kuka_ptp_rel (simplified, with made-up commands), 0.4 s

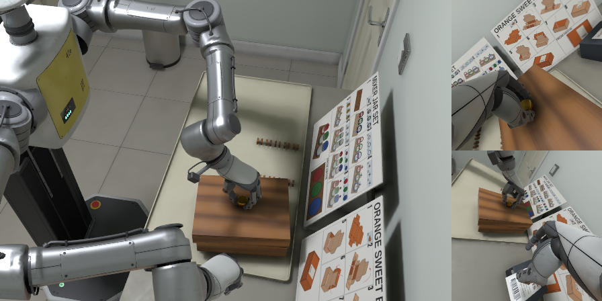R joints 74 90 -75 99 124 -53 -40, 614 -444 194, -1 0 -100, 57 82 0, 32, tips 13 17 134, 16 84 135, 7 47 80, -11 44 72. L joints 98 15 -88 76 -118 70 -94, 630 -166 122, 1 -1 -100, -100 7 -1, 11, tips 16 -36 134, 25 -65 135, 6 -61 135, -11 -47 60. Torso joints 744. Base. Camera 694 -827 1099, -11 64 -76, 99 16 0

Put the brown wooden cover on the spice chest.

R: GRIP(31.5)
L: PTP_REL {A1 -0.09, A2 0.31, A3 -0.08, A4 0.24, A5 -0.05, A6 -0.11, A7 -0.03}
L: GRIP(0.0)
